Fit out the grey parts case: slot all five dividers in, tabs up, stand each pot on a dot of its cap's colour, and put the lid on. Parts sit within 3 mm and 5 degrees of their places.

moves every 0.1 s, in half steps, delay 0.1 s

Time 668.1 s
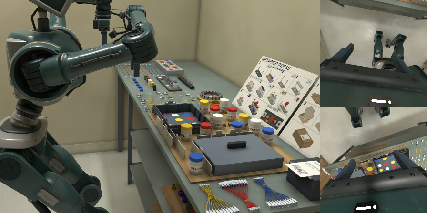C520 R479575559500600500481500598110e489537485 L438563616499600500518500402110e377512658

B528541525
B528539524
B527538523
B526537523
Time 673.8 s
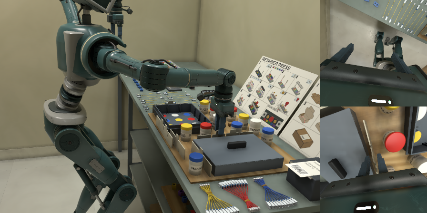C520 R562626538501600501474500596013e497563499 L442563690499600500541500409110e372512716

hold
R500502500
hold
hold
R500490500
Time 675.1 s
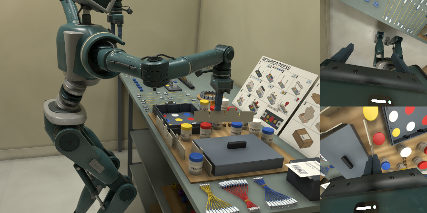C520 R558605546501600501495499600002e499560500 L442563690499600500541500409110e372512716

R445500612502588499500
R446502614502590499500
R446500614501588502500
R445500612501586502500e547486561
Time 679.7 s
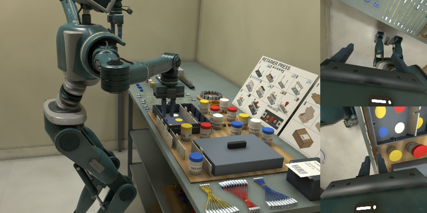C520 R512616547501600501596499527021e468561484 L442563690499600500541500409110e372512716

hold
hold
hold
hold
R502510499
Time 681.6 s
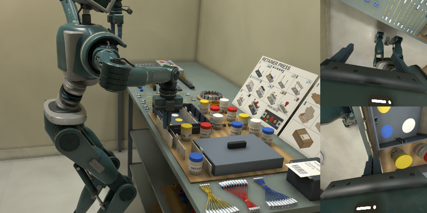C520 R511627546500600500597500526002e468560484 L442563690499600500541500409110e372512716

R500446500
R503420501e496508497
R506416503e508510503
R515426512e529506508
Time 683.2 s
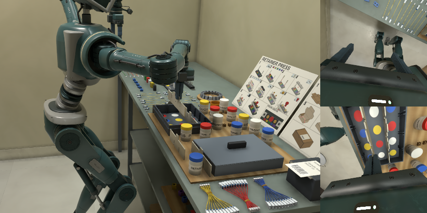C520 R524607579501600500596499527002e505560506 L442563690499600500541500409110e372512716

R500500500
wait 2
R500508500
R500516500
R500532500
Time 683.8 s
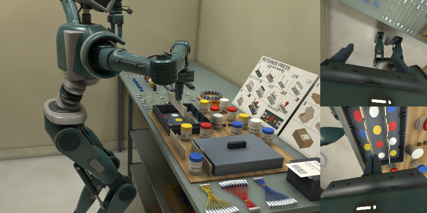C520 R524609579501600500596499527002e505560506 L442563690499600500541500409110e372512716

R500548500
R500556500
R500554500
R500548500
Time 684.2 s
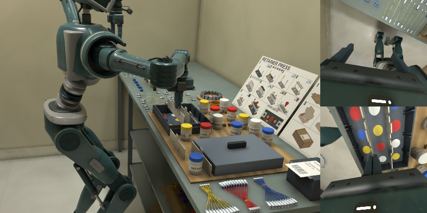C520 R524619579500600500596499527002e505562505 L442563690499600500541500409110e372512716

R500540500e502506504
R501524502e503496501
R501510502500502500515e502500504
R500504500e500504500
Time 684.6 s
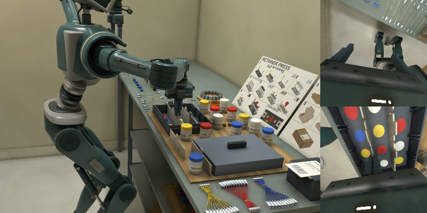C520 R524626579501600500597499526002e505564506 L442562690499600500541500409110e372512716

Re499502498
R500500500
hold
hold
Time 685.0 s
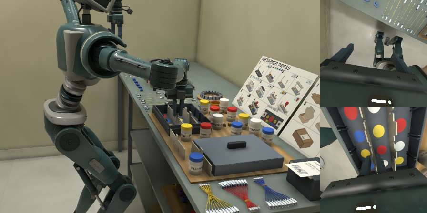C520 R524626579501600500597499526017e505564506 L442563690499600500541500409110e372512716

hold
hold
R500484500
R500466496500498500504
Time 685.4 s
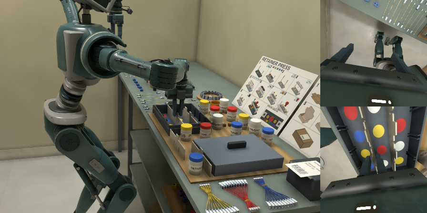C520 R524626579500600500597500526017e505564506 L442563690499600500541500409110e372512716

R500450482
R498444461500500500500
R496458423
R496480389
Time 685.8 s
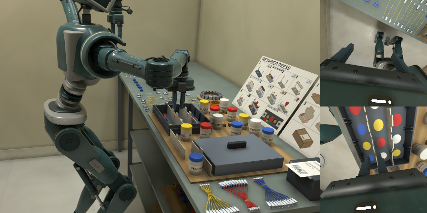C520 R523615570501600500596499526021e497561498 L442563690499600500541500409110e372512716

R495494369
R493500361
R493500366e380500452
R494500377e396504469
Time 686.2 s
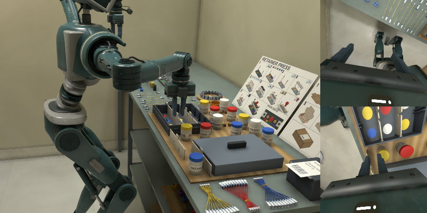C520 R522614541501600501596499526021e471561485 L442563690499600500541500409110e372512716

R495504399e423504482
R496508428e450500490
R499512460e473500496
R501514484
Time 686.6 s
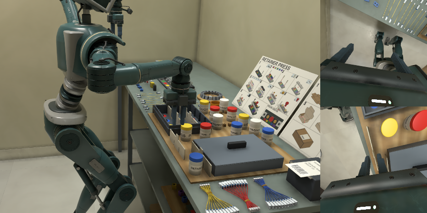C520 R521615525501600501596499526021e459561483 L442562690499600500541500409110e372512716

R501510497
hold
hold
R500500500
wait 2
R500506500
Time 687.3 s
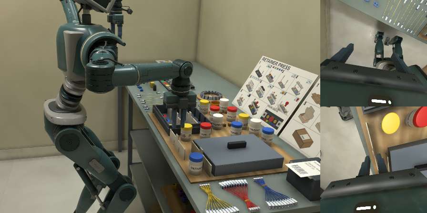C520 R521617524501600500596499526021e458561483 L442563690499600500541500409110e372512716

R501516497
R501536497
R500552500
R500556500
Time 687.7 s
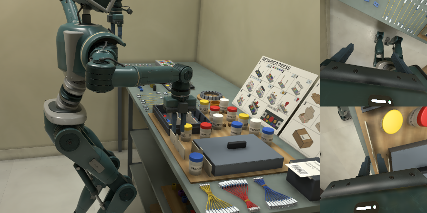C520 R521622524501600500596499526021e458561483 L442563690499600500541500409110e372512716

R500550500
R500534500
R500516500500500500479
R500508500
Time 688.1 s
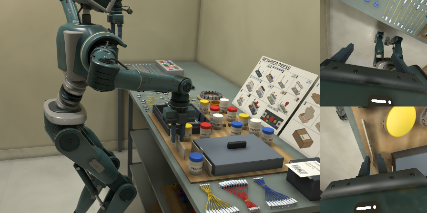C520 R522631524501600500596499526019e460560483 L442563690499600500541500409110e372512716

R500506500
hold
hold
hold
R500488500
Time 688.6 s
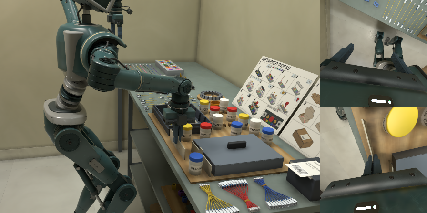C520 R522632524501600500596499527002e460560483 L442563690499600500541500409110e372512716

R501468502e495508498
R501434506500496500500e492512497
R502408517500488500500
R505404549500464500500
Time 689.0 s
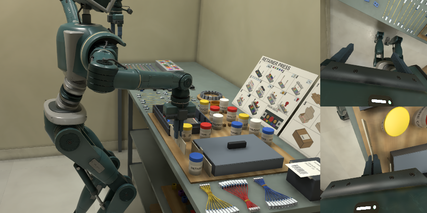C520 R522622525501600500596499529002e459561483 L442563690499600500541500409110e372512716

R509414588500438500500
R513446617498418501500
R516472636498406501500
R515490641501400502500
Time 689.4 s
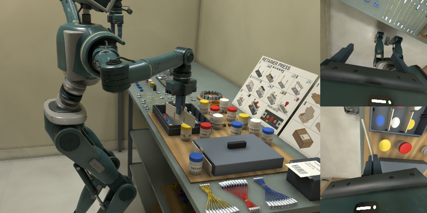C520 R524607545501600499571500570002e480560488 L442563690499600500541500409110e372512716

R515496641503400501500
R515500637503404501500e619494585 Le502500499
R515502628502410499500e602494589
R513506599502430499500e573498575
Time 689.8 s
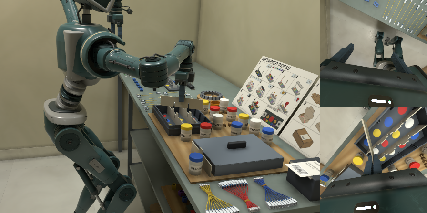C520 R527606575500600500506500600002e505559506 L442563690499600500541500409110e372512716

R508514572500450500500e550502557
R505516540500472500500e526504534
R501514515502488499500e507504510
R501508502e499504498
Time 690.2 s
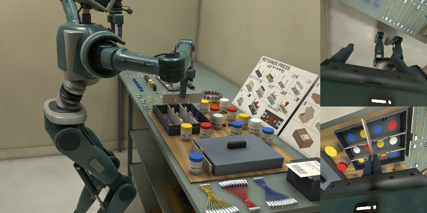C520 R529608588501600500474500597002e512560514 L442563690499600500541500409110e372512716

R500504500
hold
hold
hold
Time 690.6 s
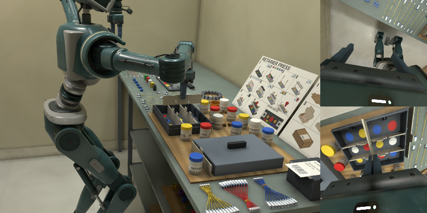C520 R529609588501600501473499596002e512560514 L442563690499600500541500409110e372512716

R500506500
R500514500
R500528500
R500540500
R500550500
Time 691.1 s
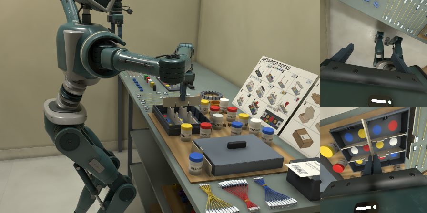C520 R529614588501600501474499596002e512562514 L442563690499600500541500409110e372512716

R502552499
R500552500
R500548500
R500542500
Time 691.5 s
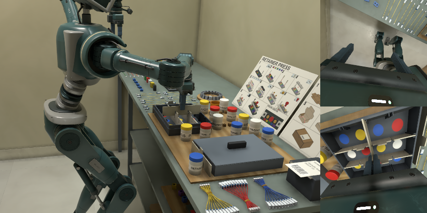C520 R529623588501600501474500596002e512565514 L442563690499600500541500409110e372512716

R500532500
R500520500
R500510500500500500515
hold
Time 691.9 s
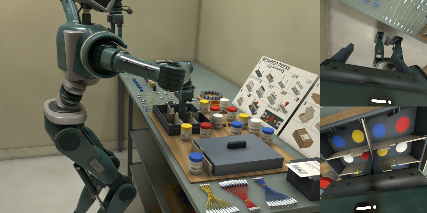C520 R529631588501600501474499596002e512568514 L442563690499600500541500409110e372512716

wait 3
R500500500
hold
hold
R500488500
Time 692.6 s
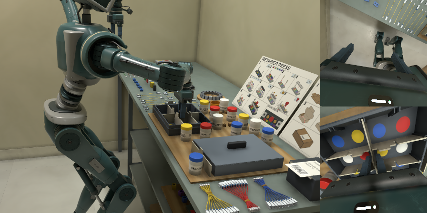C520 R529631588501600501474499596017e512568514 L442563690499600500541500409110e372512716

R500472500500500500504
R500446500e500474496
R500430504
R494436519
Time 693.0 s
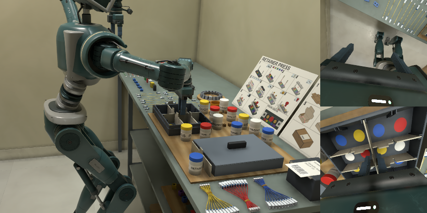C520 R529623588501600501474499596021e512564514 L442563690499600500541500409110e372512716

R486458539
R476480571
R468494598
R463500607
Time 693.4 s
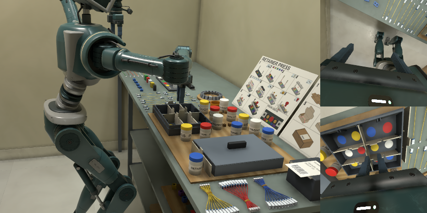C520 R525615600501600501474499596021e519563527 L442563690499600500541500409110e372512716

R465500602
R471500583e525494584
R480502558
R491506530
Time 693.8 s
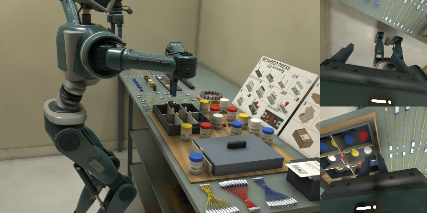C520 R518615618501600500474500596021e525562542 L442563690499600500541500409110e372512716

R497510511
R499510503
hold
hold
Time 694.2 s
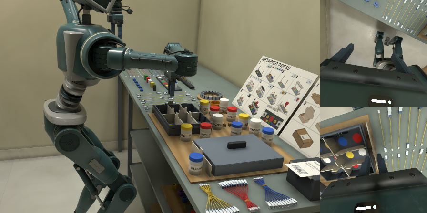C520 R517617622501600501474500596021e526563546 L442563690499600500541500409110e372512716

hold
hold
R500508500
R500518500
R499532498
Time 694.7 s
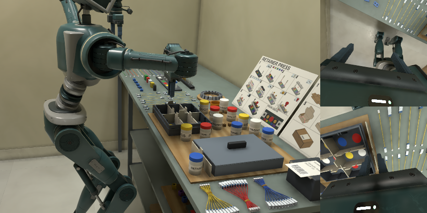C520 R517618622501600501474499596021e526563546 L442563690499600500541500409110e372512716

R499540498
R500532500
R500520500500500500479
R500510500
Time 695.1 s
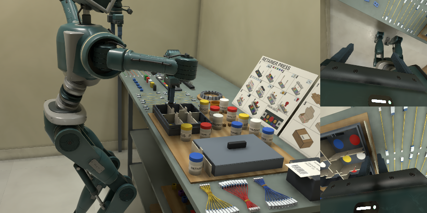C520 R517625622501600501474500596020e526567546 L442563690499600500541500409110e372512716

R500506500
hold
hold
hold
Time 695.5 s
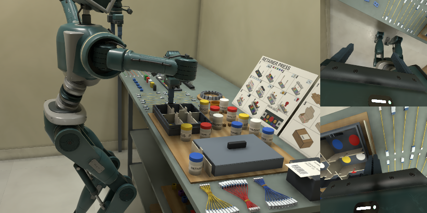C520 R517626622501600501474499596002e526567546 L442563690499600500541500409110e372512716

R500490500
R500476500
R500446500
R501422497
R506418486
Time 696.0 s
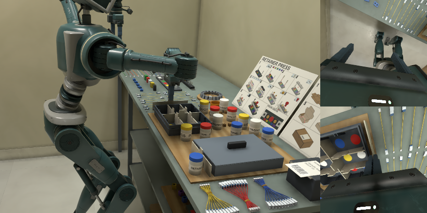C520 R517618622501600501474499596002e526563546 L442563690499600500541500409110e372512716

R515430468
R524454442
R529480426
R527496430
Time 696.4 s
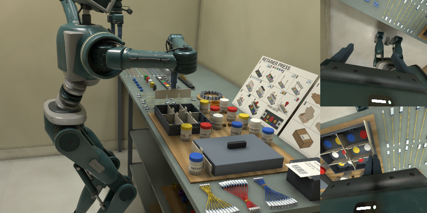C520 R520605615501600501474499596002e524559539 L442563690499600500541500409110e372512716

R522502446
R512506471
R507508487
R503508496
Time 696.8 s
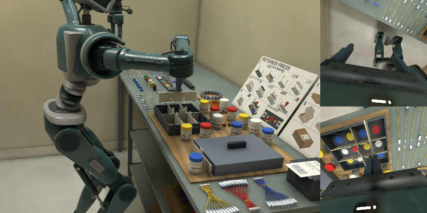C520 R524605603501600501474499596002e520559528 L442563690499600500541500409110e372512716

hold
hold
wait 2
R500506500
R499516498
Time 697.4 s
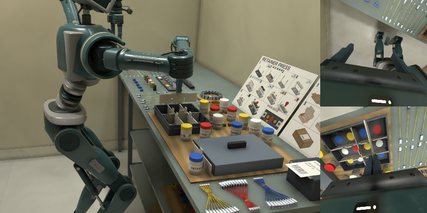C520 R525606603501600501474499596002e520560527 L442563690499600500541500409110e372512716

R499534498e499506498
R500548500
R500556500
R500556500
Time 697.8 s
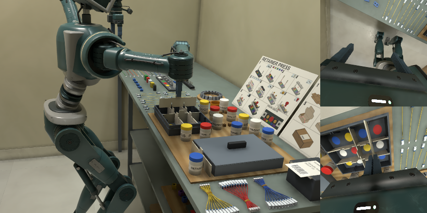C520 R525613603501600501474500596002e520562527 L442562690499600500541500409110e372512716

R500548500
R500540500
R500524500
R500512500500500500515
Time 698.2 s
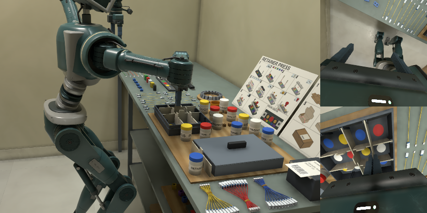C520 R525624603501600501474499596002e519566527 L442563690499600500541500409110e372512716

hold
hold
R500500500
hold
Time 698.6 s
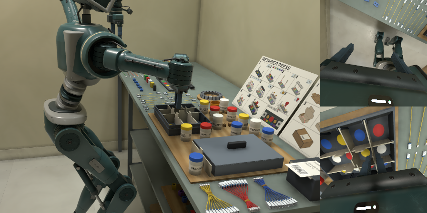C520 R525625603501600501474499596017e519567527 L442563690499600500541500409110e372512716

hold
R500484500
R499468498500500500504
R500452496500502500500
R503446485500506500500
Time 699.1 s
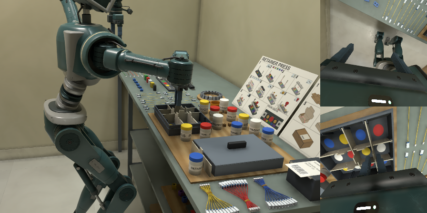C520 R525619602501600501474499597021e519565526 L442563690499600500541500409110e372512716

R507460453500520500500
R511482422500534500500
R517496390500548500500
R519500373500556500500
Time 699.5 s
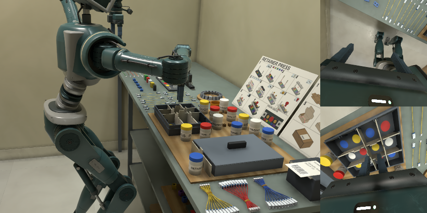C520 R527614590501600501492499600021e514562518 L442563690499600500541500409110e372512716

R520500365498558501500
R520500365498558501500
R520500365500558500500
R522500365500560500500
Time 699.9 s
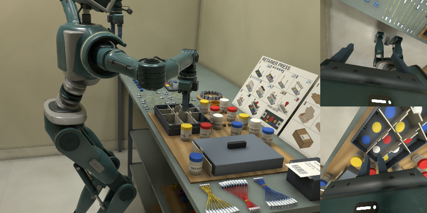C520 R531614561501600501535499594021e495562497 L442563690499600500541500409110e372512716

R521500363498560501500
R520500365498558501500e426496466
R521500367500558500500e435500475
R520500365500558500500e447502480
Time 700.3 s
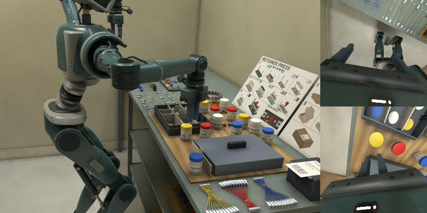C520 R536614532501600501572499570021e476560487 L442563690499600500541500409110e372512716

R520500370497556499500e458500488
R518502383497552499500e474500493
R515506407498540501500
R511510434500528500500
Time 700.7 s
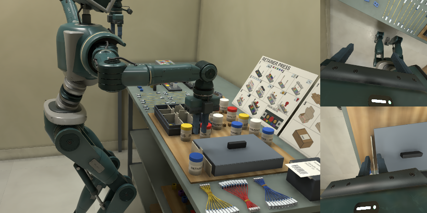C520 R540614503500600501594499533021e466560484 L442563690499600500541500409110e372512716

R507514465499516498500
R504514487
R503508496
hold
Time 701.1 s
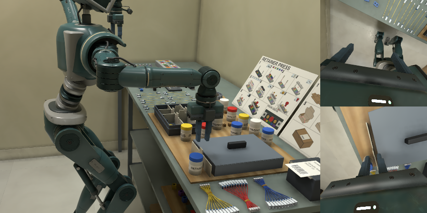C520 R541617498501600501597499526021e466560484 L442563690499600500541500409110e372512716

hold
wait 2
R500510500
R500520500
R500536500
